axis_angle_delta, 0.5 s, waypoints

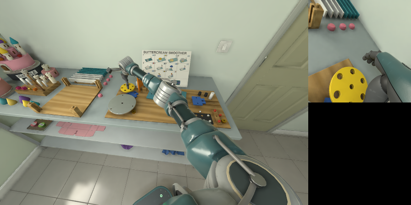R 807 -167 87, 2 0 -100, 100 -8 1, 96, tips 15 -24 116, 21 118 117, 4 119 117, -13 120 114, -28 116 94. Base. Head -29 46. Camera 126 -42 554, 61 -33 -72, -48 -88 0

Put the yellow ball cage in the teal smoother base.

position: -0.1 -0.2 -1.7; rotation: -0.47 -0.87 -0.13 0.2; thumb: 0.0 0.0 0.0; index: 0.0 0.1 0.0; middle: 0.0 0.0 0.0; ring: 0.0 0.0 0.0; little: 0.0 0.0 0.0
head: 0.1 0.0
